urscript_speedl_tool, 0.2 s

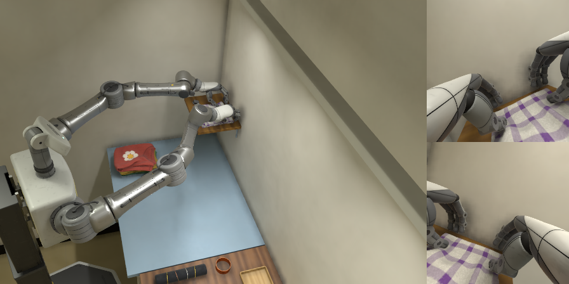R 172 1267 1546, 31 83 46, 86 -45 24, 29, tips 15 27 134, 25 72 135, 7 73 135, -11 73 131. L 135 1267 1656, 50 86 -10, -84 45 -31, 29, tips 15 -27 134, 25 -73 135, 7 -72 135, -11 -74 131. Base. Camera 2435, 5 68 73, 100 -7 0

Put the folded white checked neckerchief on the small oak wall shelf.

speedl(in_tool([0.005, 0.007, -0.015, 0.00, 0.00, 0.00]), a=5) # right
rq_move(169) # right
set_thumb([0.000, 0.000, 0.000]) # right
set_index([0.000, 0.000, 0.000]) # right
set_middle([0.000, 0.000, 0.000]) # right
set_ring([0.000, 0.000, 0.000]) # right
speedl(in_tool([0.006, -0.009, -0.013, 0.00, 0.00, 0.00]), a=5) # left
rq_move(167) # left
set_thumb([0.000, -0.007, 0.000]) # left
set_index([0.000, 0.000, 0.000]) # left
set_middle([0.000, 0.000, 0.000]) # left
set_ring([0.000, 0.000, 0.000]) # left
set_base([0.000, 0.000, 0.00])
